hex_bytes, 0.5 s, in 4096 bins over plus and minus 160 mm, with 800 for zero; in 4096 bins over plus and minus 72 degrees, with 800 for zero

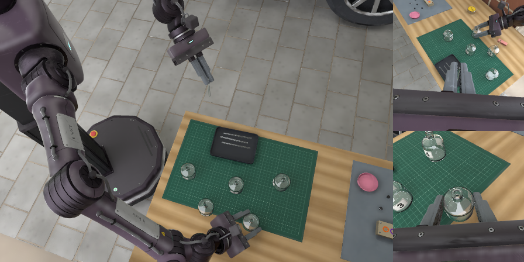R 82 940 127, 70 59 41, 51 0 -86, 49. L -29 686 470, 44 61 -65, -83 0 -56, 4. Camera 971, -8 91 42, 100 9 0

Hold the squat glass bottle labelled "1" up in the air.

99973E70E8267F77D7A4E800800800800800800FFF
